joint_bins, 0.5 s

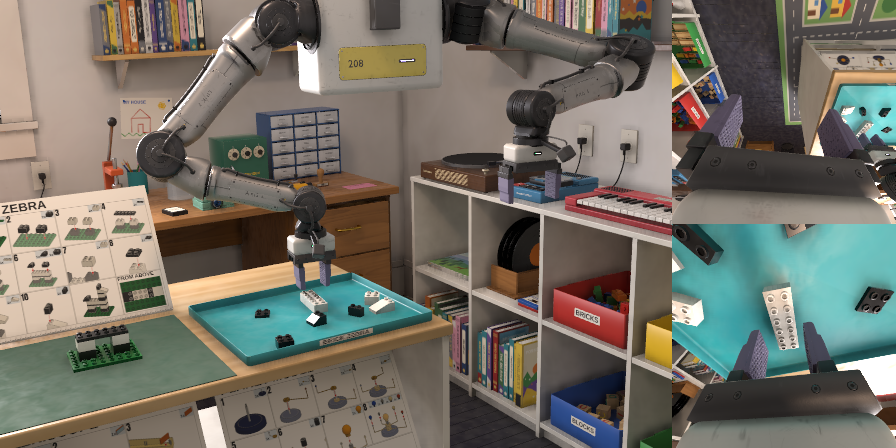R joints 5 50 -75 121 17 -75 -108, 163 -210 843, 1 0 -100, 6 -100 1, 46. L joints 67 48 -95 121 65 -80 76, 393 192 1039, 0 0 -100, 0 -100 0, 94. Torso joints 537. Base. Camera 1779 -664 1379, -93 29 -24, 31 95 -4

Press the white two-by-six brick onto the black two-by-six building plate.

127 125 127 118 126 135 127 124 128 128 128 128 128 128 128 255 128 128 128 128
